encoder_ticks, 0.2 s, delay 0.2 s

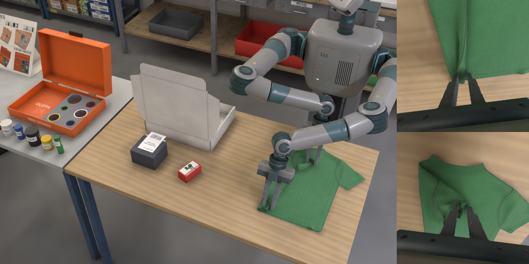R joints 96 11 -102 120 -104 83 -70, 497 32 827, 26 0 -97, 0 100 0, 24. L joints 94 1 -105 61 -98 69 -116, 795 -51 828, 35 0 -94, 0 100 0, 24. Torso joints 596. Base. Camera 1888 244 2183, -66 -36 -66, -45 89 -3
3142,2176,889,3409,859,2988,1252,24,3118,2059,850,2740,938,2828,724,24,596,0,0,2048

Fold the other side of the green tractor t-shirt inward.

3138,2144,894,3376,864,2989,1251,24,3121,2088,848,2770,934,2824,726,24,596,0,0,2048
